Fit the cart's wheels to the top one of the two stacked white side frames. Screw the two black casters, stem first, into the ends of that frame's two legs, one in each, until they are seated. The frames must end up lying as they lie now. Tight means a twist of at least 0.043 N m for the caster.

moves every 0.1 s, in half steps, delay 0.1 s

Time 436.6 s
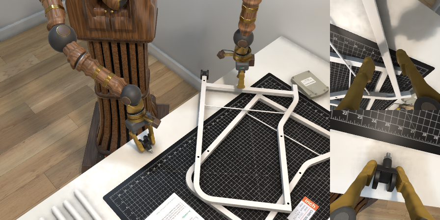C550 R494778442523594473424500436032e424697501 L587764511512599498512501599043e574634522

hold
R495496509500500500527
hold
R495496509
hold
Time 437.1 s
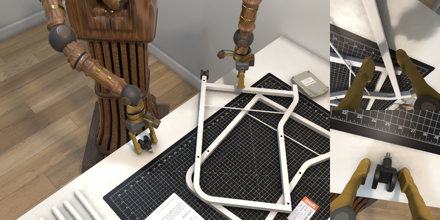C550 R494779442523594473424500435060e424698501 L587764511512599498512501599043e574634522

R493490508494500498500
R492482512488500492500
R489472515478500484500
R486468518472500476500
R488470519467500472500
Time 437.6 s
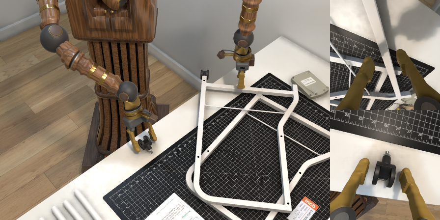C550 R493776443528589465423499436060e418696498 L587764511512599498512501599043e574634522

R494480513466500468500
R499488508466500470500
R503494505471500474500
R502496507477500480500
hold
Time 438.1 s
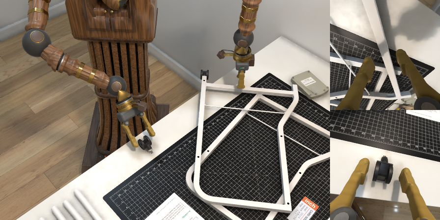C550 R492772444546570444423499436060e402700498 L587764511512599498512501599043e574634522

hold
R499500504
hold
hold
hold
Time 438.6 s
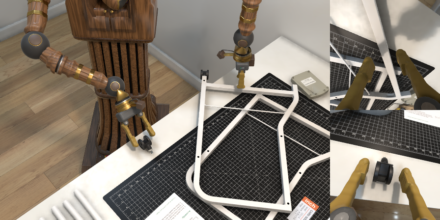C550 R492772444548566442423500436060e400704499 L587764511512599498512501599043e574634522

R504506501
R510512495500498500500
R519522487
R523528482502498501500
R520530483502498501500
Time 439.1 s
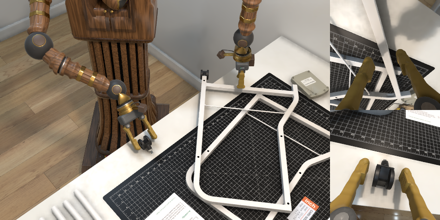C550 R494775442548566442423500436060e403705500 L587764511512599498512501599043e574634522

R516524488
R510514495
R504508501
hold
hold
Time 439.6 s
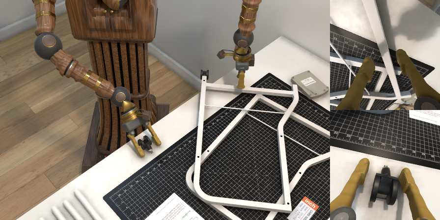C550 R498779438549566443424500435060e410707501 L587764511512599498512501599043e574634522

L503498503
R498502508502500501460
R498502508502500501460
R498502508500498500460
R501502511500498500460
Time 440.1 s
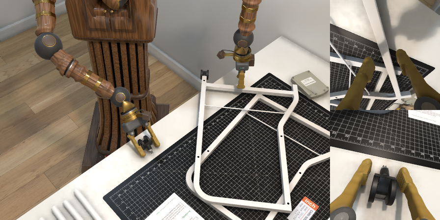C550 R497779438548566443424500436042e410706501 L587764511512599498512501599043e574634522

R501502511500498500468
R498502508502500501500
hold
hold
hold
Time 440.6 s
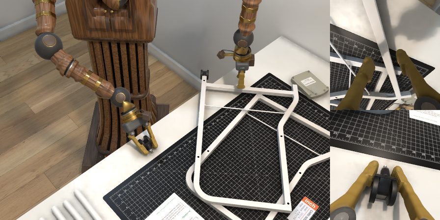C550 R498779438549566443424500435026e410707501 L587764511512599498512501599043e574634522

R497500510 L503496505
R497492510e517494506 L503486505e475496467
R497476510e517478506 L503470505e476480465
R498458508e520460504 L503454505e476466465
R497450510e520450502 L503450505e478460465
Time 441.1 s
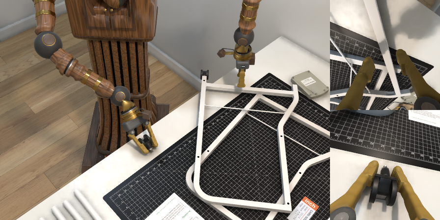C550 R498776438549566443424501435026e410705501 L587761511512599498512501599043e574632522

R497458510e518456502 L503456505e477466467
R497474510e518472502 L503472505e477482467
Le477498467
hold
hold
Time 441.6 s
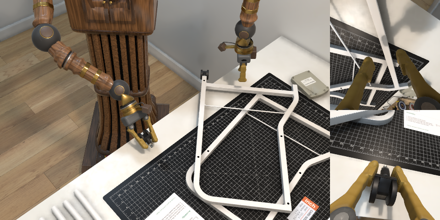C550 R498770438549566443424500435026e410698501 L586755511512599498512501599043e574624522

R490494518 L505508504500500500497
R481486525 L505520504
R462476540 L504536506
R449468553 L505546504500500500500
R435462565498500499500 L504554506
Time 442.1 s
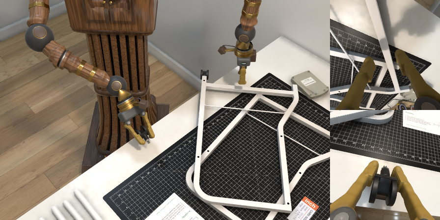C550 R494767442549566443424501435026e405697501 L587759511512599498512500599040e576628521

R427460571 L505558504500500500497
R417464574497498497500 L505556504
R408466575497496497500 L505552504500500500500
R399470579495494496500 L504544506
R391470583495494496500 L505534504
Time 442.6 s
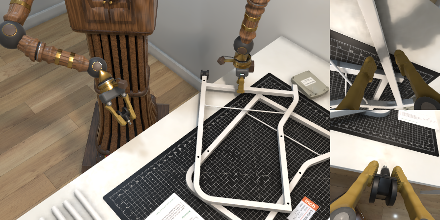C550 R476758457551564442425500434026e381695502 L588772510512599499512500599037e580641518

R391472583496494494500 L505526504
R394474579496494494500 L505518504
R398474576494494494500 L505512504
R398474576494494494500 L504506506
R398474576494494494500
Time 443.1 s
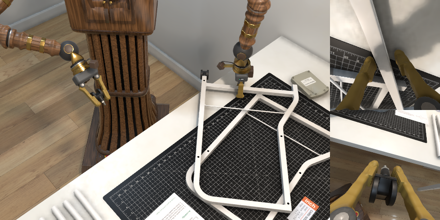C550 R452752474556559442428501431026e354693515 L588778510512599499512500599037e581647518

R398474576494494494500 L503498505500500500463
R401476573496494494500
R408478569495494496500
R427482556497496497500
R449488540497496497500
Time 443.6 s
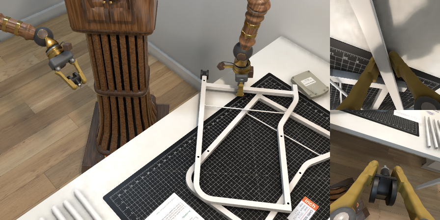C550 R430746489561554442430501428026e331686538 L588779510511599499512500599016e582648518

R474494523
hold
hold
hold
hold
